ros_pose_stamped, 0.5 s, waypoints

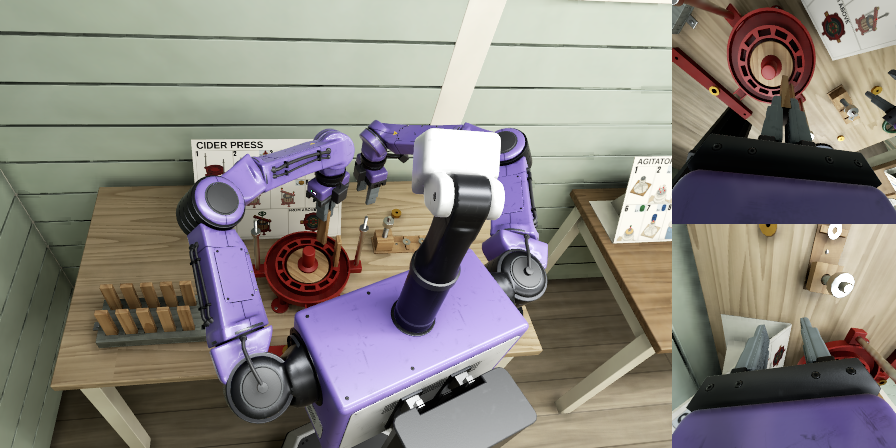R 580 -259 163, 0 0 -100, -100 0 0, 45. L 475 -69 277, -1 1 -100, 36 -93 -1, 11. Base. Camera -198 320 1198, 53 -34 -78, -43 -90 9
right_pose: {position: {x: 0.5802, y: -0.2591, z: 0.1635}, orientation: {x: 0.707, y: -0.708, z: 0.002, w: 0.001}}
right_gripper: {position: 0.0455}
left_pose: {position: {x: 0.4750, y: -0.0694, z: 0.2770}, orientation: {x: -0.983, y: -0.185, z: 0.002, w: 0.005}}
left_gripper: {position: 0.0108}
base: {forward: 0.0000, left: 0.0000, turn_left: 0.000}

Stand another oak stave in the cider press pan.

right_pose: {position: {x: 0.5804, y: -0.2589, z: 0.1634}, orientation: {x: 0.707, y: -0.708, z: 0.001, w: 0.001}}
left_pose: {position: {x: 0.4817, y: -0.1051, z: 0.2072}, orientation: {x: -0.995, y: -0.098, z: -0.002, w: 0.002}}
left_gripper: {position: 0.0000}
